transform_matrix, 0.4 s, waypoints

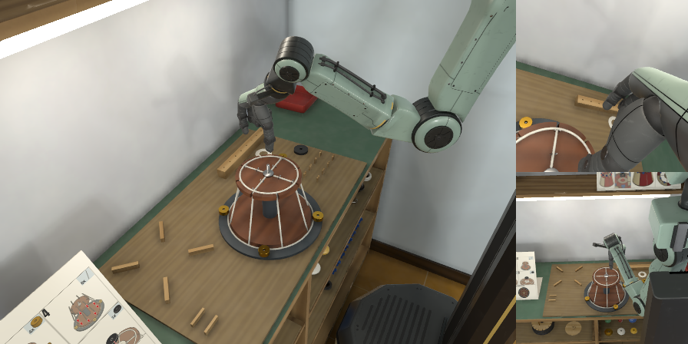R 543 163 233, -3 3 -100, 91 -41 -4, 58, tips 20 4 149, 20 110 150, 8 52 89, -13 49 80. Base. Camera 105 840 779, 42 -65 -63, -86 -51 -5
matrix: 0.408 0.913 -0.026 0.543 0.913 -0.407 0.031 0.163 0.018 -0.037 -0.999 0.233; gripper: 0.058; thumb: 0.020 0.004 0.149; index: 0.020 0.110 0.150; middle: 0.008 0.052 0.089; ring: -0.013 0.049 0.080
base: 0.000 0.000 0.000

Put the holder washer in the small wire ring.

matrix: 0.570 0.822 0.008 0.578 0.820 -0.569 0.067 0.099 0.059 -0.032 -0.998 0.192; gripper: 0.036; thumb: 0.020 0.021 0.149; index: 0.020 0.097 0.150; middle: 0.008 0.053 0.089
base: 0.000 0.000 0.001
